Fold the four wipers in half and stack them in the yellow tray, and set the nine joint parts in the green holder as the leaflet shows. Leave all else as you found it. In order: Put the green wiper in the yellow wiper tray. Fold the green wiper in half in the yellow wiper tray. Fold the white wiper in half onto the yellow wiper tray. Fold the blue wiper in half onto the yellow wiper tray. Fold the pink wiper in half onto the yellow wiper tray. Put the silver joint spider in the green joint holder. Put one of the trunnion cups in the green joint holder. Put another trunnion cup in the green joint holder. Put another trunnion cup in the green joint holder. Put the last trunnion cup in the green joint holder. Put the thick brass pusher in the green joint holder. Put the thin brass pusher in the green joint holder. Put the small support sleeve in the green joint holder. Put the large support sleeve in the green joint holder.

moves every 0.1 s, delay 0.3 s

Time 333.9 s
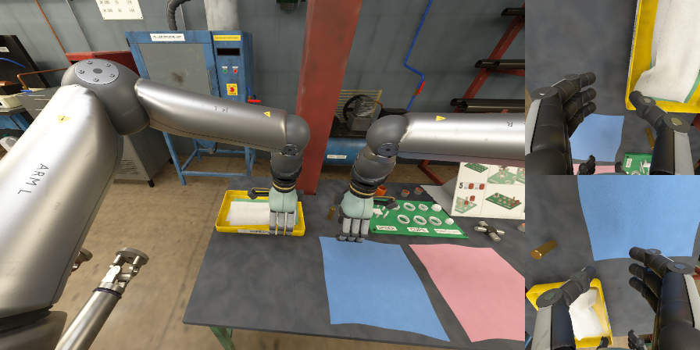C537 R563611330499600498490498401043t500469645i523530647m500529647r477530647e614518282 L514611335499600497510503599044t500532645i523470647m500471647r477470647e447516317 E506537

R540511478499501499500 L540511478499501500500
R539513479498501499500 L539512479498501499500
R536514481 L536514481498501499500
R533516483499501500500e515515476 L533516482
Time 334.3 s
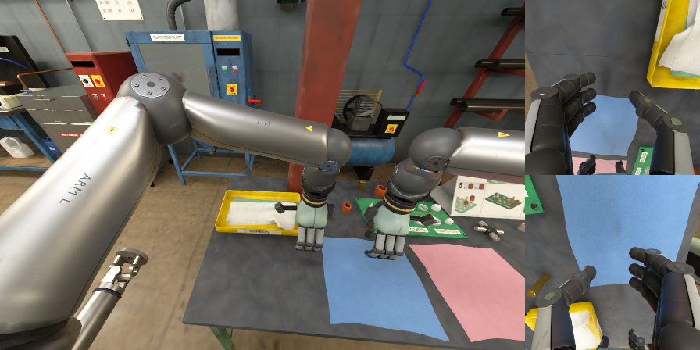C537 R581615319499600496489495401043t500469645i523530647m500529647r477530647e627523268 L532614325499600495511505599044t500532645i523470647m500471647r477470647e463520315 E506537

R528520485 L528520485
R522523488 L523523487
R515521491 L516521491
R510515494500500499500 L509516495e513519498
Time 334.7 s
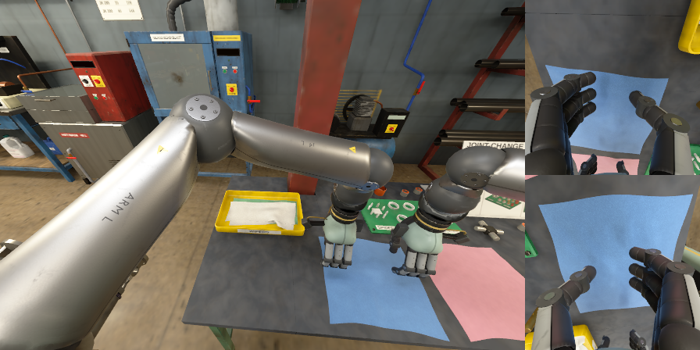C537 R597622311498600494487493401043t500469645i523530647m500529647r477530647e635531256 L548621317499600493512507599044t500532645i523470647m500471647r477470647e479526311 E506537

R505508497 L504509497e507515500
hold
hold
hold
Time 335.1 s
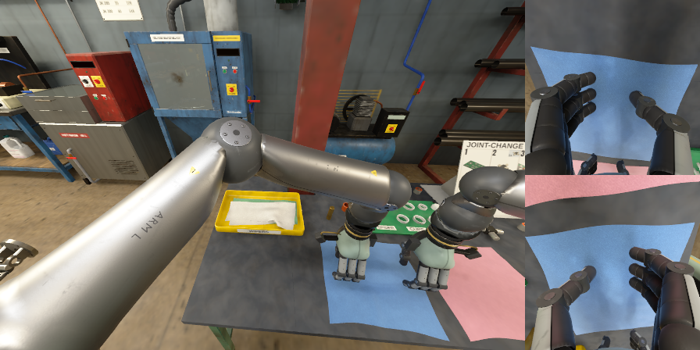C537 R605631307499600493487493401043t500469645i523530647m500530647r477530647e638537251 L556630313499600493513507599044t500532645i523470647m500471647r477470647e487534309 E506537

hold
R499499499
R498499500 L498499499
R497499500 L497499499
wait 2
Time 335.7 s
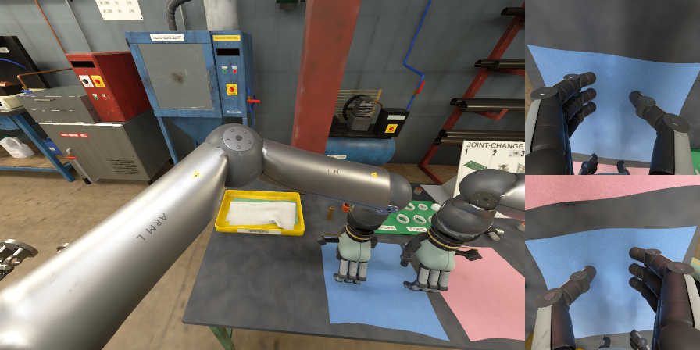C537 R605631307499600493487493401043t500469645i523530647m500530647r477530647e639537251 L557630313499600493513507599044t500532645i523470647m500471647r477470647e487535309 E506537

hold
R500504499 L498506500
R501510498 L498512501
R501512498 L499513501
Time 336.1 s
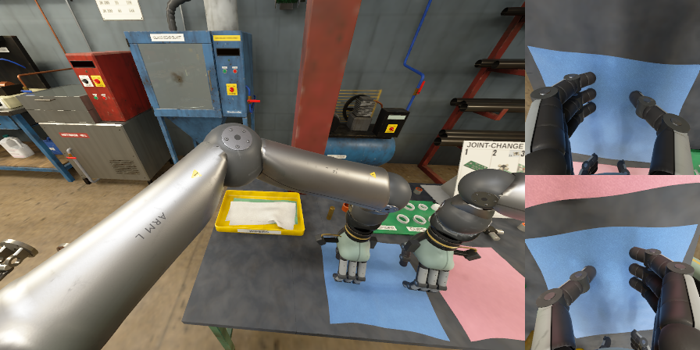C537 R605631307499600493487493401043t500469645i523530647m500530647r477530647e639537251 L557630313499600493513507599044t500532645i523470647m500471647r477470647e487535310 E506537

R501511498 L499510500
R500508498 L499508500
R499505499 L499505500
L498502499
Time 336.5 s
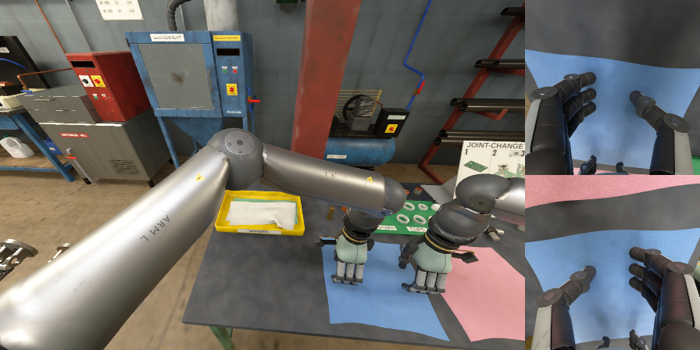C537 R606636307499600493487493401043t500469645i523530647m500530647r477530647e639539252 L556635314499600493513507599044t500532645i523470647m500471647r477470647e487538310 E506537

Rt500499500
hold
R499501499
R499501498t500498500
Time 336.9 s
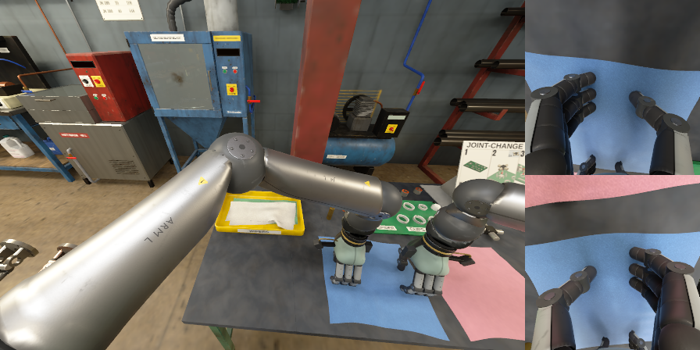C537 R606638307499600494487494401043t500469645i523530647m500530647r477530647e639539252 L557637314499600494513506599044t500532645i523470647m500471647r477470647e488539311 E506537

R499501497 L498501497
R499501495 L498501495
R498501492t500498500 L498501493
R498501490 L497501490
R498501489t500501500 L497501488t500497500
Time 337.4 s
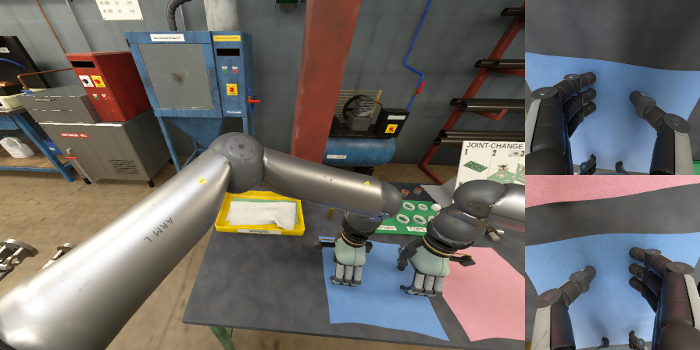C537 R606638307499600494487494401044t500468645i523530647m500530647r477530647e639540251 L557637314500600494513506599045t500533645i523470647m500471647r477470647e488539310 E506537

R498501488t500503500 L497501488t500495500
R498501487t500504500 L498501488
R498501487t500505500 L498501488t500494500
R498501488t500506500 L498501487t500494499
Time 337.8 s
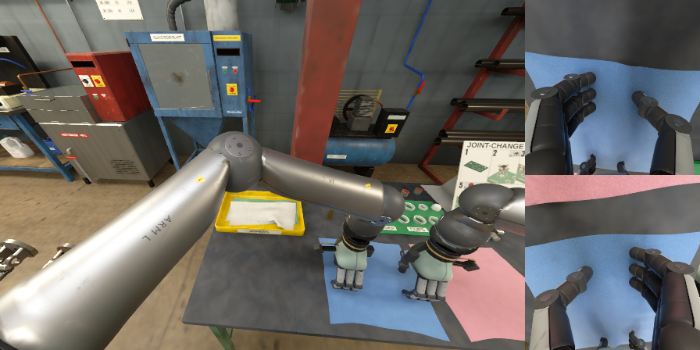C537 R605638303499600495487495401048t500464645i523530647m500530647r477530647e641541248 L556637310499600494513506599047t500535645i523470647m500471647r477470647e487539311 E506537

R498501488t500507500 L497501487t500494499
R498501488 L497501489
R498501489t500506500 L498501490
Rt500506500
